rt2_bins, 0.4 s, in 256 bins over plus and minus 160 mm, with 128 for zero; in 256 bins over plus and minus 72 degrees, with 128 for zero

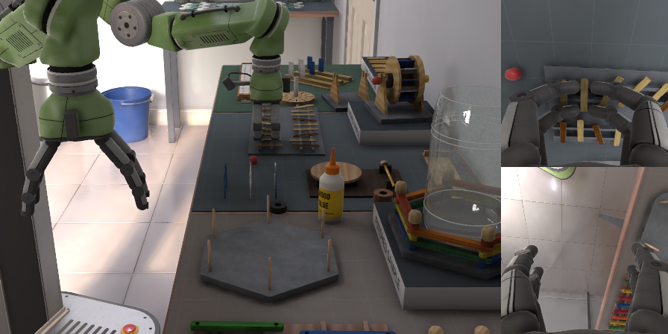R 462 -417 129, 0 0 -100, 89 45 0, 126, tips 18 -74 147, 18 74 147, -18 74 147, -18 -74 147. L 510 164 17, 0 0 -100, -34 94 0, 13, tips 19 14 130, 18 -14 131, -18 -14 131, -18 14 130. Base. Camera 951 -1079 503, -33 86 -39, 93 35 -1

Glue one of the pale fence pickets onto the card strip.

0 128 128 128 128 128 128 0 128 128 128 128 128 128 128 128 128 128 128 128 128 128 124 128 128 128 229 128 128 128 128 128 128 128 128 128 128 128 128 128 128 128
